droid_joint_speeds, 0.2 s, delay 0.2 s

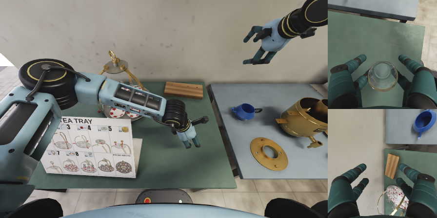R joints 117 68 -96 103 81 -74 -143, 580 -330 411, 64 0 -77, -77 0 -64, 68, tips 19 -42 131, 19 42 131, -19 40 131, -19 -40 131. L joints 95 10 -111 107 -101 46 -69, 359 -122 138, 7 -41 -91, -99 -16 -1, 68, tips 18 42 131, 19 -42 131, -19 -26 133, -19 28 133. Torso joints 684. Base. Head 0 52. Camera 129 -2 637, 61 0 -79, 0 -100 0

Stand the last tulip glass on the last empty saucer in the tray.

[0.00, 0.00, 0.00, 0.00, 0.00, 0.00, 0.00, 0.39, 0.000, 0.000, 0.000, 0.000, 0.000, 0.000, 0.000, 0.000, 0.000, 0.000, 0.000, 0.000, 0.06, 0.64, -0.09, 0.04, 0.12, -0.02, -0.31, 0.40, 0.000, 0.000, 0.000, 0.000, 0.000, 0.000, 0.000, 0.000, 0.000, 0.000, 0.000, 0.000, 0.000, 0.000, 0.000, 0.00, 0.00, 0.00]
